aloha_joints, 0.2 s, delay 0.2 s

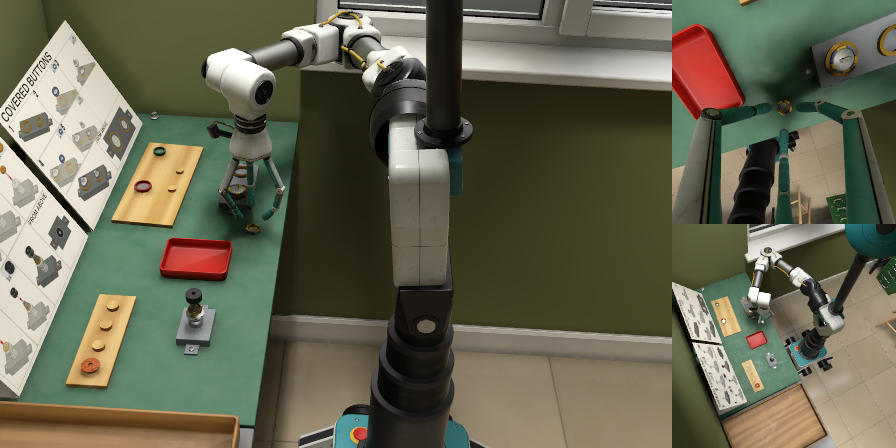R joints 56 74 -50 133 -98 98 15, 345 -261 56, 1 0 -100, -76 -65 0, 44, tips 0 -28 199, 25 14 199, -25 15 199. Torso joints 268. Base. Camera 152 1111 1120, 1 -78 -62, -100 -5 4
[0.970, 1.283, -0.868, 2.321, -1.708, 1.709, 0.257, 0.25, 0.000, -0.028, 0.199, 0.025, 0.014, 0.199, -0.025, 0.015, 0.199, 0.268, 0.000, 0.000, 0.000]

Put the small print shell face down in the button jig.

[0.950, 1.289, -0.877, 2.320, -1.728, 1.684, 0.250, 0.21, 0.000, -0.024, 0.199, 0.020, 0.012, 0.199, -0.021, 0.012, 0.199, 0.268, 0.000, 0.000, 0.000]
